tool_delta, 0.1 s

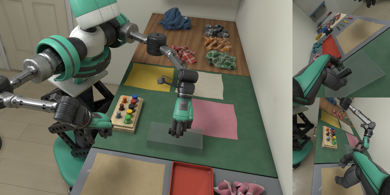R -136 666 637, 0 100 1, 70 -1 71, 33, tips 15 23 125, 23 71 126, 6 71 125, -10 40 66, -21 39 59. L 154 730 751, 0 100 0, 17 0 98, 28, tips 15 -25 124, 24 -68 125, 6 -69 125, -10 -40 66, -22 -39 59. Base. Camera 1643, 3 60 80, 100 -5 0

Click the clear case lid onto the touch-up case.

R500500500500500500501t500500500i500500500m500500500r500500500l500501499 L499500505500500500501t500501500i500501500m500500500r500500499l500500500 B500500500
